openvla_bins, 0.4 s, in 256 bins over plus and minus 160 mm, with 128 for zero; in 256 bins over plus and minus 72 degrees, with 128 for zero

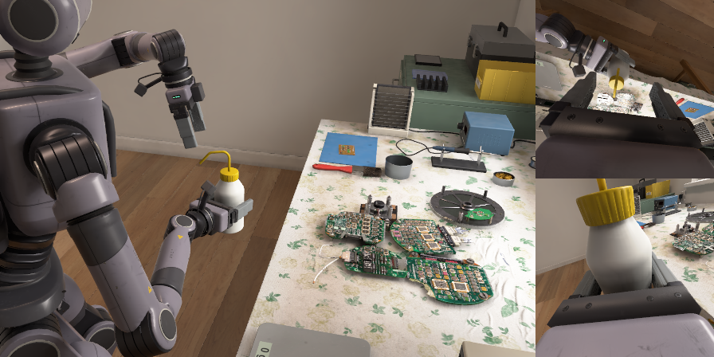R -83 56 1291, 51 -30 80, 85 26 -45, 74. L -171 -104 1211, 22 88 42, 7 -45 89, 94. Camera 743, 3 -89 -46

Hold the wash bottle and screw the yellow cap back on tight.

185 146 87 127 145 137 185 100 122 129 126 134 116 255
